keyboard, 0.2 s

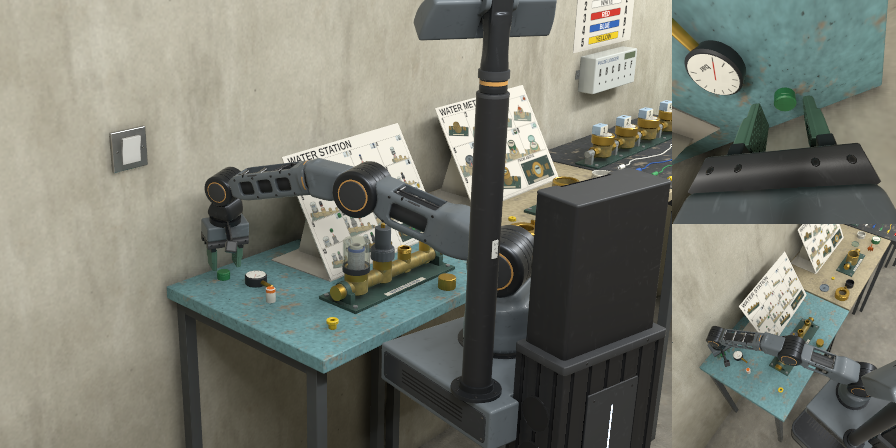R -252 838 2028, -7 99 15, -91 0 -40, 45. Camera 885, 0 35 94, 100 0 0

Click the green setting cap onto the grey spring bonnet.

> f2 w1
